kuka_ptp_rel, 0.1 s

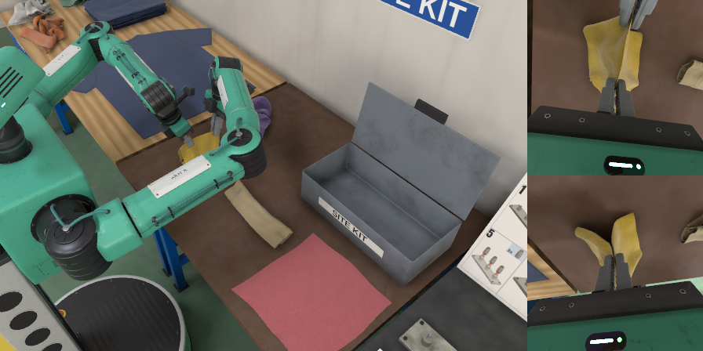R joints 97 7 -94 71 -67 97 -115, 588 48 113, -31 0 -95, -1 -100 0, 5. L joints 98 29 -92 122 79 -89 94, 494 53 115, 31 -1 -95, 0 -100 1, 4. Torso joints 512. Base. Camera 48 -903 1012, 42 56 -71, 78 -62 -2

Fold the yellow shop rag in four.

R: PTP_REL {A1 0.98, A2 0.71, A3 0.21, A4 0.92, A5 0.90, A6 0.14, A7 1.66}
R: GRIP(6.1)
L: PTP_REL {A1 0.82, A2 0.08, A3 1.00, A4 0.14, A5 1.48, A6 -0.43, A7 -1.61}
L: GRIP(6.3)
SET_torso({t1 1.7})
